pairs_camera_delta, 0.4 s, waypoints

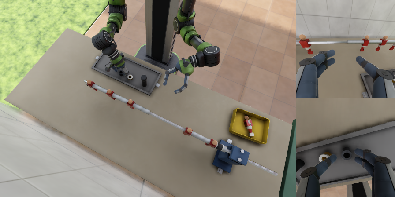R -165 -165 966, 1 35 94, -80 -56 21, 44, tips 0 -31 146, 12 30 147, -12 30 147. L 113 -58 778, -58 81 6, -79 -58 22, 51, tips 0 35 145, 12 -34 147, -12 -34 147. Base. Camera 889, -1 -35 -94

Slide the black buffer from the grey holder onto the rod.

R: position x=+0 y=+6 z=+16 rotation rx=+0.0 ry=+0.1 rz=+0.2 grip=-14 thumb thumb_x=+0 thumb_y=+8 thumb_z=+0 index index_x=+0 index_y=-8 index_z=+0 middle middle_x=+0 middle_y=-8 middle_z=+0 | L: position x=+0 y=+0 z=+0 rotation rx=+0.0 ry=+0.1 rz=+0.0 grip=+1 thumb thumb_x=+0 thumb_y=+0 thumb_z=+0 index index_x=+0 index_y=-1 index_z=+0 middle middle_x=+0 middle_y=+0 middle_z=+0 | base forward=+0 left=+0 turn_left=+0.0
